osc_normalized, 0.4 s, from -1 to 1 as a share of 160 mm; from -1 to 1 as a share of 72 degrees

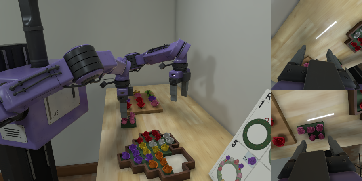R 285 209 828, 0 0 -100, 35 -94 0, 76. L 528 292 890, 0 0 -100, -48 -88 0, 73. Base. Camera 617 -607 1208, -30 90 -30, 95 30 -5

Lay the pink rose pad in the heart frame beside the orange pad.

[0.000, 0.001, -0.155, 0.005, -0.003, -0.007, -0.53, 0.000, 0.000, 0.000, 0.000, 0.000, 0.000, -0.56, 0.000, 0.000, 0.000]
